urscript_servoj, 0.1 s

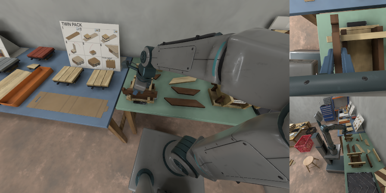R joints -56 -7 -12 126 20 49 117, 286 294 907, -3 35 -93, 99 10 0, 14. Torso joints 321. Base. Camera -7 168 1321, 54 14 -83, 25 -97 0
servoj([-0.9714, -0.1210, -0.2078, 2.1976, 0.3410, 0.8602, 2.0343])
rq_move(224)
set_torso([0.321])
set_base([0.000, 0.000, 0.0000])

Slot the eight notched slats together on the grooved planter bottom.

servoj([-0.9710, -0.1150, -0.2080, 2.2070, 0.3476, 0.8455, 2.0265])
rq_move(255)
set_base([0.000, 0.000, -0.0003])
